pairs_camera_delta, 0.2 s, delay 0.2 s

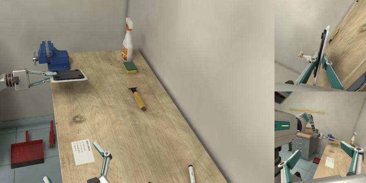R -182 192 739, -57 -47 67, 79 -54 29, 144. L -417 -75 1325, 94 -11 32, 2 96 28, 14. Camera 1753, 9 -81 -58

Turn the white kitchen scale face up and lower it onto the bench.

R: position x=+0 y=+0 z=+0 | L: position x=+12 y=-23 z=-2 rotation rx=-37.0 ry=+4.8 rz=-13.2 grip=-14
